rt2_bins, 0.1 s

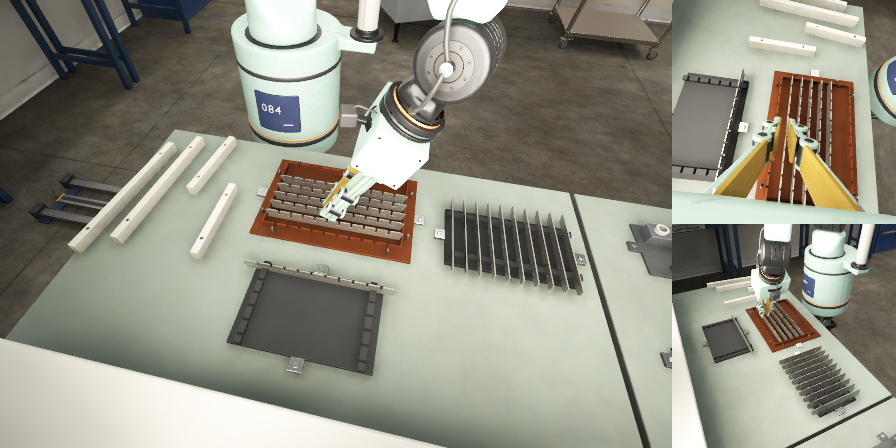R 496 233 89, -2 -42 -91, -100 1 2, 13. Camera 909 310 581, -60 -10 -79, -20 98 3

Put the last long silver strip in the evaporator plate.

0 145 128 128 128 128 128 236
